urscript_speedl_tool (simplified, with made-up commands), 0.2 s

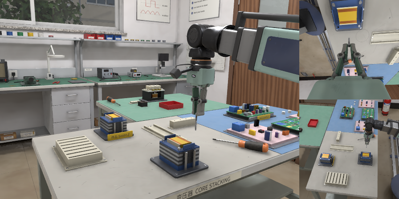R 156 177 751, 0 100 0, -50 0 86, 7. Base. Camera 343, 0 19 98, 100 -2 0

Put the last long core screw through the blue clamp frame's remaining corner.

speedl(in_tool([0.074, -0.087, 0.028, -0.01, 0.00, -0.04]), a=5)
rq_move(255)
set_base([0.000, 0.000, 0.00])
